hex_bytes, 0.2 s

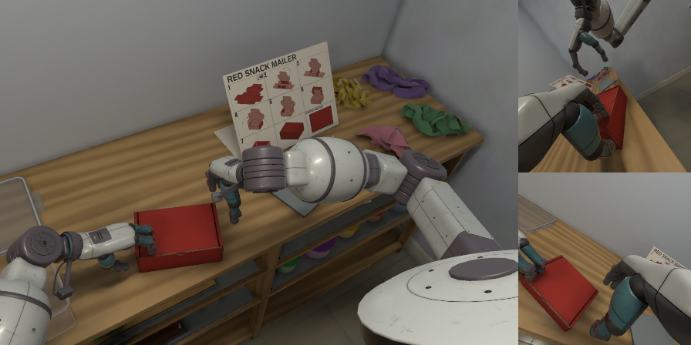R -2 833 641, 0 100 -1, -46 1 89, 87, tips 21 4 153, 30 112 154, 5 112 154. L -210 950 543, 28 94 21, -75 35 -56, 52, tips 21 -22 153, 30 -94 155, 6 -93 155. Base. Camera 1034, 7 75 66, 100 -10 0

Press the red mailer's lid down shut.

8008008008008008004468008008008008008008008008007E580169A80080080090F800800800800800800800800800800800800
